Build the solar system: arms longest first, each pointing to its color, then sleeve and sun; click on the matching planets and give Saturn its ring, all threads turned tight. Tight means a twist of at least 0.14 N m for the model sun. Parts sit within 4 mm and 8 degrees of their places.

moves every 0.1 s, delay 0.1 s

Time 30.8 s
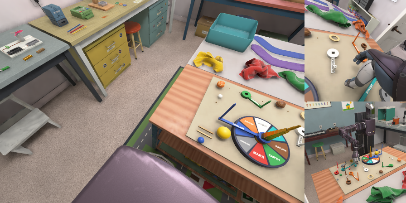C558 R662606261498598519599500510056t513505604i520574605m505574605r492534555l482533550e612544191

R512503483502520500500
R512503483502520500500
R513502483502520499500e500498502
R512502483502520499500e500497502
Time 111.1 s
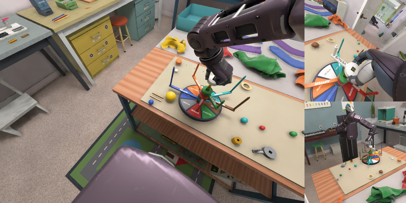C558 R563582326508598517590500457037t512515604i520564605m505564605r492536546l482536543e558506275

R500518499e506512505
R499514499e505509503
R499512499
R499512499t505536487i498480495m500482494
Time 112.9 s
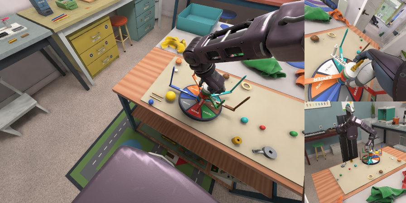C558 R563591326508598518590500457055t513505604i520573605m505573605r492534552l482534547e560511277

R503479488500495500500l501499502
R507480480499490501500t500501500e519476478
R511480471498486501500r500500501e528474470
R516480465498483501500e524468463
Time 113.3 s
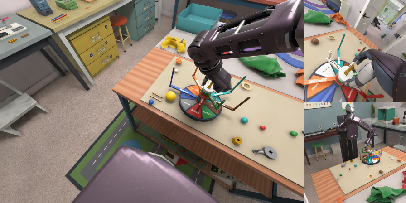C558 R565583320506598518594500466056t513505604i520573605m505573605r492533555l482532550e567503269

R520482462498481500500e521467457
R524486462497481500500e524473455
R531494464496482500500
R538501466496482500500
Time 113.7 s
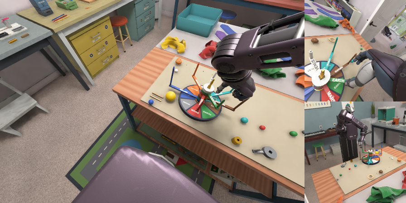C558 R574576305501599515600500491056t513505604i520573605m505573605r492533555l482532550e577493252

R540512468497483500500e542506456
R540519469497483500500e543515457
R538526470497484499500e545526457
R535530470497484499500e546536454
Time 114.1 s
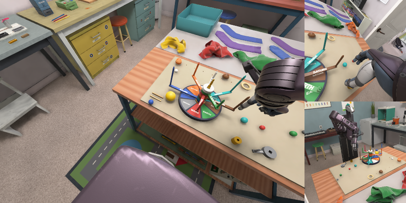C558 R590581292498599511599500516056t513505604i520573605m505573605r492533555l482532550e595499234

R533532470497484499500e545546448
R533533470498484499500e539552442
R533533470498484499500e530556437
R533533470498485499500e519555436
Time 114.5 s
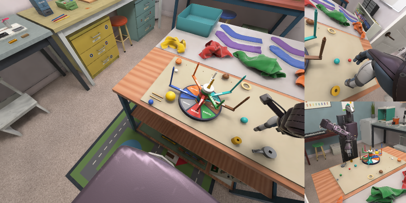C558 R603594280496600507593501538056t513505604i520573605m505573605r492533555l482532550e610519213

R532532471498485498500e509553438
R529530473499486498500e500547445
R523523479499489498500e496534458
R516516486499492499500e495523473
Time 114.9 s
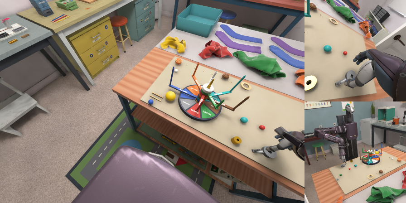C558 R616606269497600504583500556056t513505604i520573605m505573605r492533555l482532550e612537192

R508509493
hold
hold
hold
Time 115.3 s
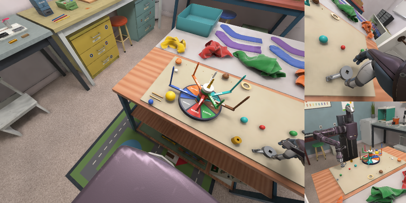C558 R619609266498600503580500560056t513505604i520573605m505573605r492533555l482532550e611540188

hold
hold
R499500502
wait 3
R499508500
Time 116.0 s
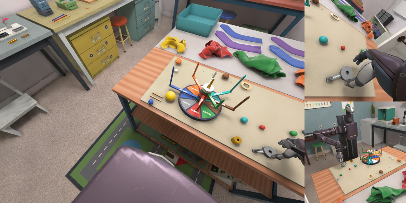C558 R619608267498600503580500560056t513505604i520573605m505573605r492533555l482532550e611540189

R499515501500499499500e501510502
R500521501e502513501
R500521501t500505500i500495500m500495500e501512503
R500518500e502509502
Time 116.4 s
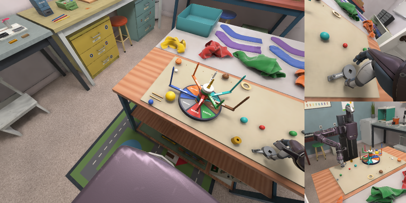C558 R619616267498600503580500560054t513506604i520573605m505572605r492533555l482532550e612545190

R499513500t500505500i500495500m500495500e500507501
R499507500t500505500i500495500m500495500e501502499
Rt500504500i500495500m500495500e500500500
Rt500504500i500495500m500495500
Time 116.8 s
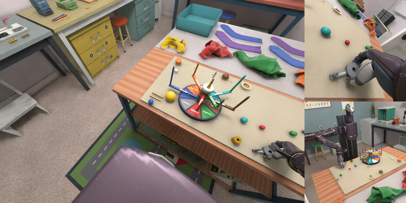C558 R620619267498600503580499560042t513512604i520566605m505566605r492533555l482532550e612546191

Rt500499500i500499500m500495500
Ri500501500m500494500
Rt500501500i500499500m500499500
Rt501520497i499490499m500492498r500501499l500501499
Rt503537489i498481496m500484494r500500498l500500498
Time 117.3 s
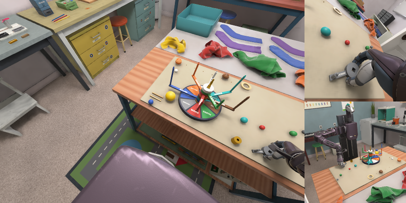C558 R620619267499600503580499560040t513512605i520564606m505564606r492533555l482533550e612546191

Rt505547479i497475492m500477490r500500497
Rt505545479l501500498
Rt505545478i497473491m499475490r500500498l501500498
Ri498473491r500500498
Rr500500498l500500498
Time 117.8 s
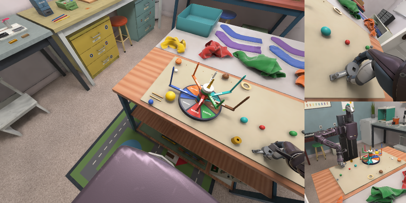C558 R619619267498600503580500560036t513515604i519564605m505564605r492533552l483533547e612546191

R499496501
R497486502t506545478r500500498l500500498e498500493
R492475508500499500500e500499496
R483466517500498500500e501493508
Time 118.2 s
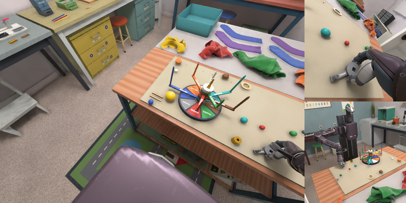C558 R619614267498600503580500560036t512515604i522563605m505564605r492533549l482533545e612545189

R476462525500497500500
R471462531500496500500r499501499l500501499
R469465531499496500500e505477533
R467465531500495500500e503475535
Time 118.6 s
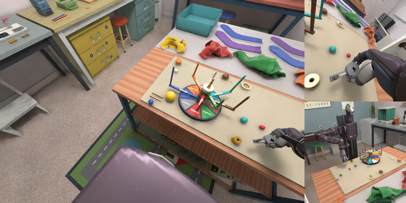C558 R610600277498600503577500564036t512515604i522563605m505564605r492534548l482533544e614539200

R467464529500495500500e499472536
R466465529500495500500e495465537
R465467530500494500500t507545478r500501499l500501499e489454539
R464469531500494500500e484454539
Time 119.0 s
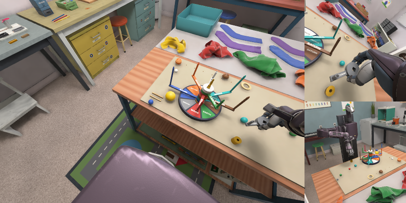C558 R596586289498600503572500569036t512515604i522563605m505564605r491534548l482534544e612526216

R464473534500494500500e482462540
R463478536500494500500e477465541
R463483540500494500500e475471543
R463488542500494500500t507546478r500501500e476481543
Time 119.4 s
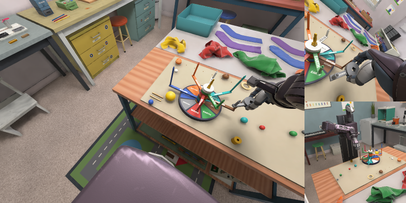C558 R582575303498600502566500575036t513515604i522563605m505563605r492535547l482535543e603511233

R463493542500493500500e477491543
R464499542501493500500e476496542
R467502538501494500500
R474504530501496500500
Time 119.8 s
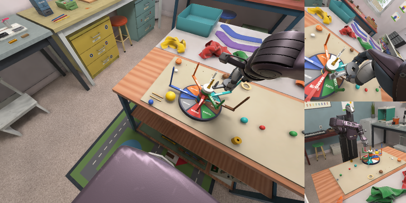C558 R568573320498600502559500581036t515514605i522563605m505563605r492536547l482535543e594509250

R483503519
R492502508501499500500
hold
hold
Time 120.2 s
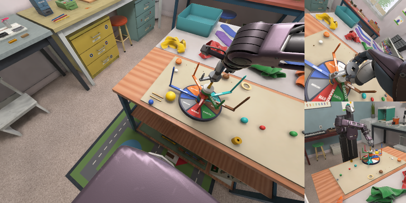C558 R562573326498600502557499582036t515514605i522563605m505562605r492536547l482535543e591511255

hold
hold
hold
R499501499t503546478m500477491
hold
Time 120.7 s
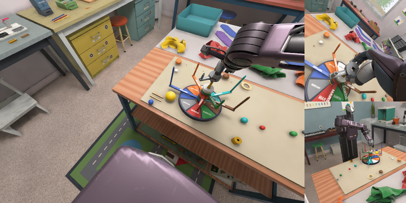C558 R562573326498600503557499582036t515514605i522563605m506563605r492536547l482535543e591511255

hold
hold
R501503499499502500500
R502507499498504500500
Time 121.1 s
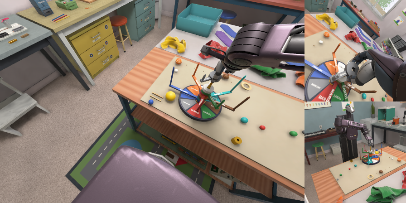C558 R562574326498600502558499582036t512514604i523563605m508563606r492536547l482535543e591511255

R501516499
R499523500t508546478m497476490
R499524500
R499519500
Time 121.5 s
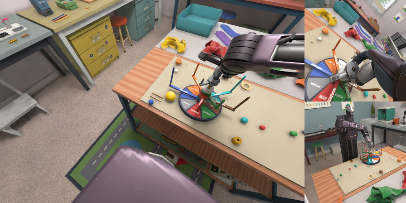C558 R563581326498600501560501580036t513514604i523563605m507563606r492536547l482535543e592515257

R499515499e499504504
R499513499
R498512500
R498511500
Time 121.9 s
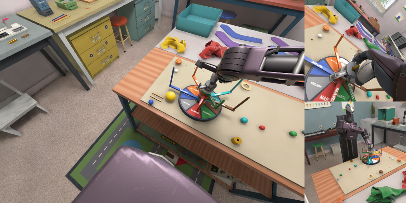C558 R563587326498600501560501580036t514514605i522563605m507563605r492536547l482535543e592517259

R499508499
R499503499
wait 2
Rt503526493i497486497m499487496
Rt500501500i500499500m500499500
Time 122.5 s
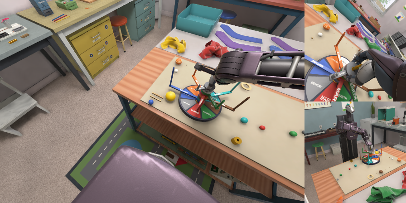C558 R563588326498600501560501580036t514514605i522563605m507563605r492536547l482535543e592518259

Rt500498500i500502500m500502500
Rt500496500i500504500m500504500
Rt500490499i500509500m500510500r500500501l500500501
Rt499490499i499512499m499512499r500498503l501498502
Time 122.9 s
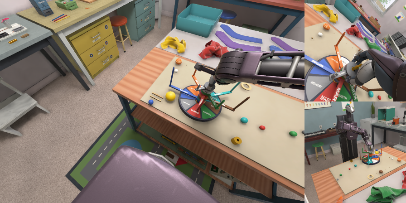C558 R563588326498600501560501580044t514511605i522567606m507567606r492536547l482535543e592518259

Rt499496500i498506500m499505500r500499505l500498504
Rt499501500i498499500m499499500r500499503l500499503
R499496499t499506500i498494500m499495500r500500506l500500505
R500487499t499506500i499495500m500495500
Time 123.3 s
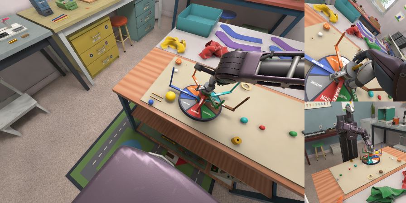C558 R563588326498600501560501580056t513505604i521574605m505573605r492534552l482533547e592518259

R503480495500497500500t499506500i500495500m500495500r500500503
R508477488500493500500t500505500i500495500m500495500
R514478478500489499500t501512499i500494500m500495499r500500499e516485466
R519481471500485499500t500502500i500498500m500498500r500499500e521488456
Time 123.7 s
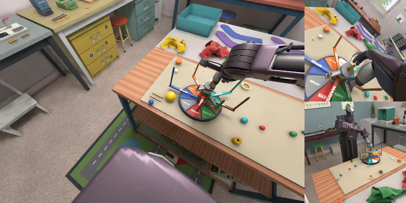C558 R566580322498600501555501584043t513512604i520567605m505567605r492534555l482533550e596513251

R521489466500482499500t501514498i499492499m500492498r500500499l500500499e525496450
R521499464499481500500t499496501i500501500m500500501r500500501l501500500e526505448
R521510464499482500500m500502500e524512450
R519519464499482500500m500504501l500500501e521518452
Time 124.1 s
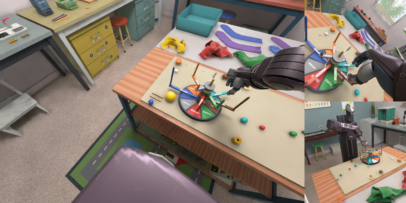C558 R574577309498600500533500595032t513519604i520563605m505563605r492534555l482533550e606515231

R518527464500482499500e518522454
R517533465500481499500e515527455
R516536465500481499500e513535455
R516538465500482500500e509538455
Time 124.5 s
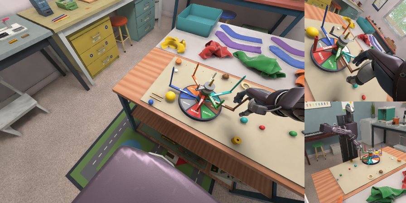C558 R582588295499600500507500600040t512513605i520566605m505566605r492534556l482533550e613526213

R516538467500483500500e505537457
R514537469499484499500e501534463
R511530474499486499500
R509523481500489499500
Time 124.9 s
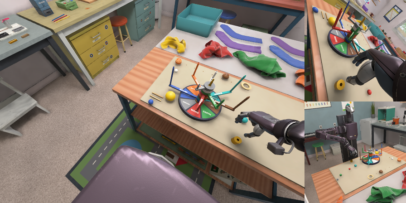C558 R588602282500600499484500599040t512513605i520566605m505566605r492534556l482533550e614540198

R505514489
R502507496500498500500
hold
hold
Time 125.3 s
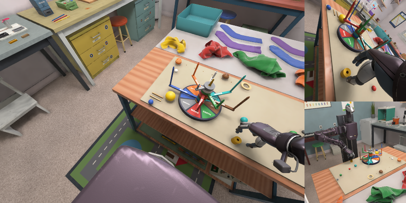C558 R591607277500600500477500597040t512513605i520566605m505566605r492534556l482533550e613541195

hold
hold
R498508501500499499500
R498515501
R498521501
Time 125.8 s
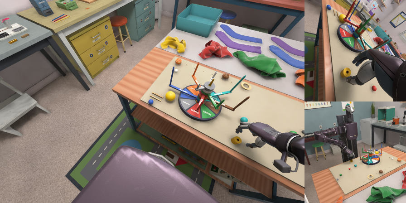C558 R590609278500600500476500597040t512513605i520566605m505566605r492534556l482533550e614542196

R499521500t500507500i500495500m500495500e501512502
R499518500
R499513500t500507500i500495500m500495500
R498508501t500506500i500495500m500495500
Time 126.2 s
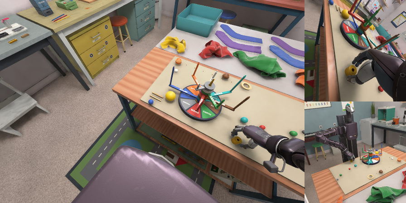C558 R590616278500600500476500597030t512519605i520561605m505562605r492534556l482533550e614546197

Rt500505500i500495500m500495500
R499501500t500500499i500495500m500495500
Rt501503499i500499500m500499500
Rt501512497i499496499m500496498r500500498l500500499
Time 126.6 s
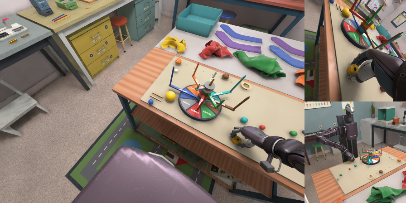C558 R590617278500600500476500597025t512520605i520557606m505558606r492534556l482533550e614546197

Rt502521494i499493498m500493497l501500498
Rt502524492i499490497m500490496r500500497
Ri499489497m499489496l501500498
Rr500500498l500500498
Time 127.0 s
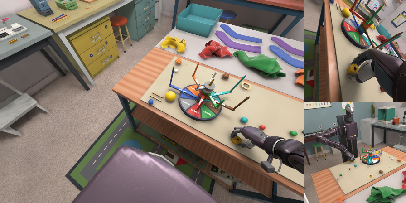C558 R590617278500600500476500597022t512523604i520557605m506558605r492534553l483533549e614546197

R499495501i498489497r500500498l500500498
R498486502r500500498l500500498
R495474508500499500500
R491465518500496500500r500500498l500500498
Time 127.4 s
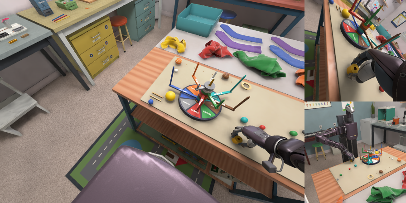C558 R590613278500600500476500597022t512523604i520557605m504558605r492534551l482533546e614544197

R487460528500494500500
R484460534500493499500
R482462537500493499500r500501498l500501498
R481463537500493500500e498476537
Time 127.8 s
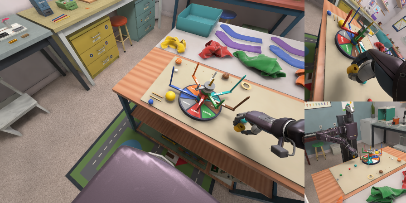C558 R585598289501600500468501595022t512523604i520557605m504558605r492534549l482533545e614537209

R480463536500493500500e495475537
R479463536500492500500e493478537
R477466537500492500500r499501499l500501500e491482538
R476468539500492500500e488483540
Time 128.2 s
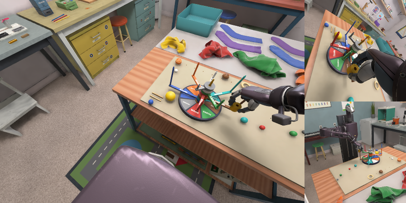C558 R577583304501600499458501591022t512523604i520557605m504558605r492534548l482534543e612528225

R474473539501492500500e485486542
R471478540501491500500e483490543
R471486536501492500500e483494539
R476495528500494500500e485497531
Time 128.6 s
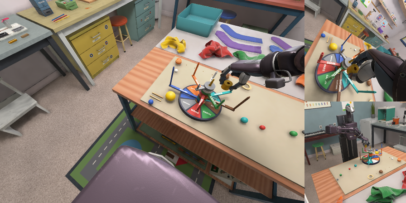C558 R567572320501600500448501585022t512523604i520557605m504558605r491535547l482535543e605524242

R484500517
hold
R497501501501500500500
hold
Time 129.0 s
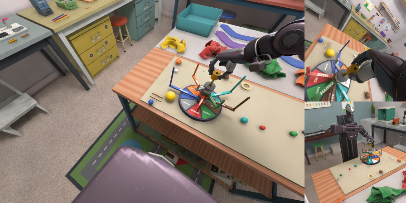C558 R562572326501600499444501583022t512523604i520557605m504558605r491535547l482535543e603524247

hold
R501505500501500501500i498488496r500501500
R503511499
R503515499501500501500
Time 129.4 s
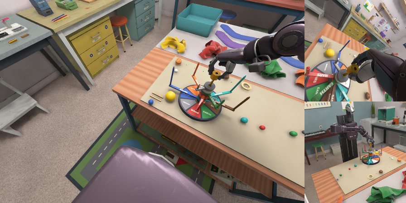C558 R562573326500600501444499583021t512523604i520557605m504557605r491536547l482535543e604526247

R501515499
R499513500
R498511500
R498510500
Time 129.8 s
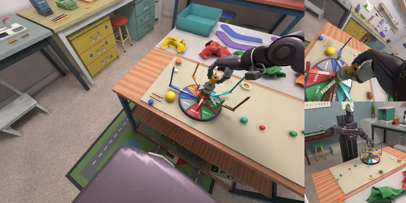C558 R563579326499600501444499583022t512523604i520557605m504557605r491536547l482535543e604529247

R499510500
R499510500
R499510500
hold
